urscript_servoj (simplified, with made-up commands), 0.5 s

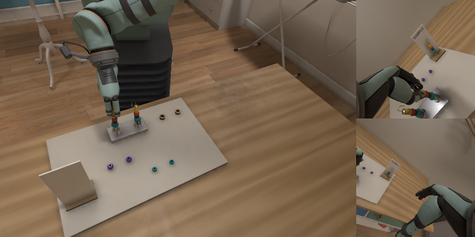R joints 94 105 -61 126 -115 87 -156, 435 -318 1134, 0 0 -100, 100 0 0, 81, tips 13 -10 103, 18 89 104, 3 90 105. L joints 119 23 -101 95 102 -92 146, 493 -51 967, 0 0 -100, -95 -30 0, 5, tips 13 -30 104, 20 -46 105, 6 -49 105. Torso joints 229. Camera 895 31 1401, -63 14 -76, 13 99 8
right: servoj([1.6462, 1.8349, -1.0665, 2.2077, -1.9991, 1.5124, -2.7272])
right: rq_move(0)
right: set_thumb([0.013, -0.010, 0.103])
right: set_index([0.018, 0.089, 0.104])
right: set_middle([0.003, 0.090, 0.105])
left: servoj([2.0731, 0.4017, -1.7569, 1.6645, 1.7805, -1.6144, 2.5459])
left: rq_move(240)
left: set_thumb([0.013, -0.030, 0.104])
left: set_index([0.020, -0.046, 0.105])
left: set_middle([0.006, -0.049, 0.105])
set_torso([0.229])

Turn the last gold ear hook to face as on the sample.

right: servoj([1.6459, 1.8353, -1.0666, 2.2075, -1.9985, 1.5115, -2.7274])
left: servoj([2.0611, 0.3987, -1.7568, 1.6608, 1.7625, -1.6059, 2.5315])
left: rq_move(255)
left: set_thumb([0.015, -0.041, 0.101])
left: set_index([0.019, -0.041, 0.104])
left: set_middle([0.005, -0.043, 0.102])
